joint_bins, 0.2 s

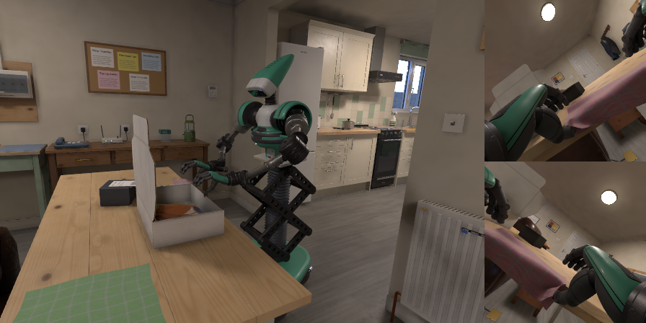R joints 30 46 -69 116 -58 -58 100, 508 -82 820, 78 11 -62, 61 8 79, 59, tips 15 10 124, 21 84 126, 4 84 125, -12 84 122, -28 85 109. L joints 73 52 -115 117 -48 -73 121, 517 123 818, 77 -11 -62, -62 9 -78, 42, tips 15 -18 124, 21 -75 126, 4 -75 125, -13 -76 122, -28 -77 109. Torso joints 219. Base. Camera 911 1266 1205, -47 -86 -21, -88 47 3

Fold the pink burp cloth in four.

127 129 128 131 129 127 127 155 128 128 128 128 128 128 128 128 128 128 128 128 128 128 128 128 129 128 130 128 127 127 112 128 128 128 128 128 128 128 128 128 128 128 128 128 128 128 128 128 128 128
